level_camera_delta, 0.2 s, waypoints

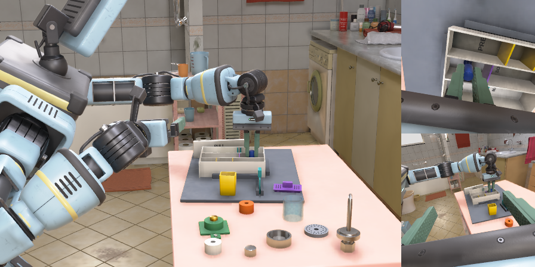R -106 320 1178, 22 7 97, 97 -9 -21, 110. L 139 536 1633, -1 100 0, -100 -1 10, 15. Base. Camera 603, -1 28 96, 100 2 0

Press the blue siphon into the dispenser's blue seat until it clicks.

L501505500500500500492 B500500500
